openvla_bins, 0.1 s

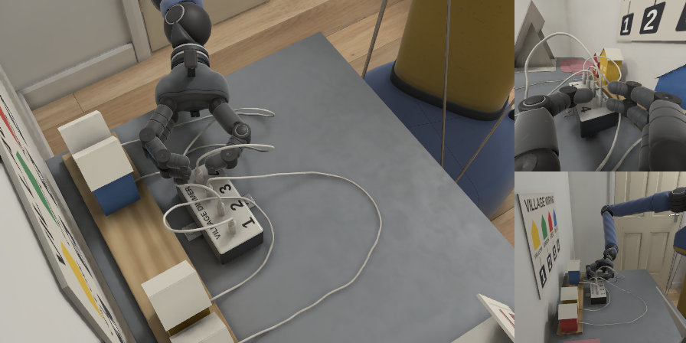R -84 -1 871, 11 88 -46, -99 9 -5, 20, tips 0 -22 158, 15 20 160, -15 20 160. Camera 813, -1 -51 -86

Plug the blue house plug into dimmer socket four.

127 124 129 128 128 128 33 128 128 128 128 128 128 128 128 128
